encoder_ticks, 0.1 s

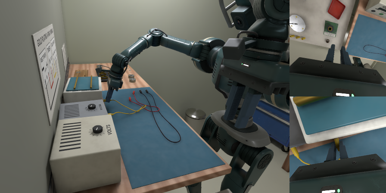R joints 108 45 -123 88 -90 59 -131, 576 -285 48, 30 -3 -95, -10 -100 0, 12. L joints 138 63 -112 101 -69 103 -143, 417 339 275, 9 0 -100, 0 -100 0, 20. Torso joints 487. Base. Camera 702 568 453, -33 -85 -41, -94 34 5
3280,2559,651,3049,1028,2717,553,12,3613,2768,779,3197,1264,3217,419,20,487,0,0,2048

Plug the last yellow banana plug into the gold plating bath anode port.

3270,2547,656,3022,1021,2703,546,0,3610,2765,778,3194,1263,3216,417,20,487,0,0,2048
